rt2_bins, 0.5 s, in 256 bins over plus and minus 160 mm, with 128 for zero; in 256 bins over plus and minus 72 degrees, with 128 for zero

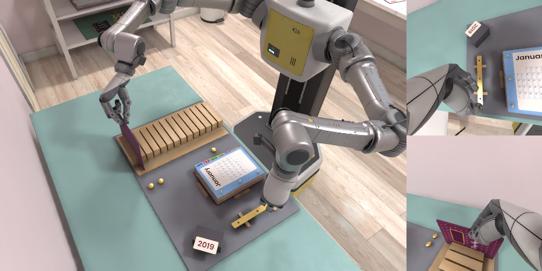R 842 -52 154, 7 53 -85, 99 -13 0, 0, tips 18 46 134, 18 58 135, 7 47 77, -11 44 69. L 635 402 94, -51 -23 -83, -75 -36 56, 32, tips 15 -27 134, 25 -75 135, 7 -75 135, -11 -44 71. Base. Camera 1092 633 853, -43 -51 -75, -77 64 1

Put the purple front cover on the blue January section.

0 128 127 142 128 128 128 255 128 128 129 128 128 128 128 128 124 128 129 123 128 128 128 128 128 128 175 128 128 128 128 128 128 128 128 128 128 128 128 128 128 128
